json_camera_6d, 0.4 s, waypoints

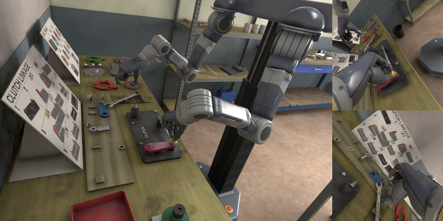R -184 -111 899, -40 76 52, -75 5 -66, 26, tips 16 16 108, 17 71 108, 6 44 74, -10 40 66, -22 39 60. L 31 93 745, -17 83 53, 34 55 -76, 2, tips 15 -38 124, 24 -56 126, 6 -54 122, -10 -41 62, -21 -40 56. Base. Camera 527, 15 -85 -51
{"right": {"position": [-0.184, -0.111, 0.899], "rotation": [0.521, 0.653, -0.549, -0.753, 0.049, -0.656], "gripper": 0.026, "thumb": [0.016, 0.016, 0.108], "index": [0.017, 0.071, 0.108], "middle": [0.006, 0.044, 0.074], "ring": [-0.010, 0.040, 0.066], "little": [-0.022, 0.039, 0.060]}, "left": {"position": [0.031, 0.093, 0.745], "rotation": [0.926, -0.053, 0.375, 0.340, 0.550, -0.763], "gripper": 0.002, "thumb": [0.015, -0.038, 0.124], "index": [0.024, -0.056, 0.126], "middle": [0.006, -0.054, 0.122], "ring": [-0.010, -0.041, 0.062], "little": [-0.021, -0.040, 0.056]}, "base": [0.000, 0.000, 0.000]}

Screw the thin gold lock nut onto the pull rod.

{"right": {"position": [-0.246, -0.142, 0.936], "rotation": [0.470, 0.757, -0.453, -0.772, 0.104, -0.627], "gripper": 0.013, "thumb": [0.017, 0.023, 0.107], "index": [0.017, 0.069, 0.108], "middle": [0.006, 0.043, 0.074], "ring": [-0.010, 0.040, 0.067], "little": [-0.022, 0.039, 0.060]}, "left": {"position": [0.030, 0.101, 0.749], "rotation": [0.927, -0.065, 0.370, 0.342, 0.552, -0.761], "gripper": 0.000, "thumb": [0.015, -0.044, 0.122], "index": [0.023, -0.051, 0.124], "middle": [0.006, -0.056, 0.124], "ring": [-0.010, -0.041, 0.062], "little": [-0.021, -0.040, 0.055]}, "base": [0.000, 0.000, 0.000]}
